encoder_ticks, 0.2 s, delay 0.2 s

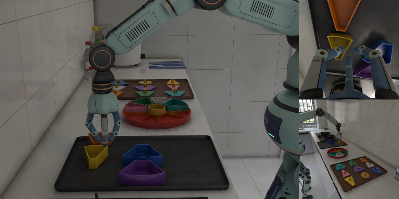R joints -12 59 62 -2 54 -147, 636 130 73, 1 -1 -100, -94 35 -1, 25, tips 0 -21 146, 17 10 147, -17 10 147. Torso joints 315. Base. Camera 502 1127 514, 0 -95 -30, -100 1 -1
1917,2724,2748,2028,2665,376,25,0,-21,146,17,10,147,-17,10,147,315,0,0,2048

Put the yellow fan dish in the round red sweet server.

1904,2742,2720,2034,2674,351,25,0,-21,146,17,10,147,-17,10,146,315,0,0,2048
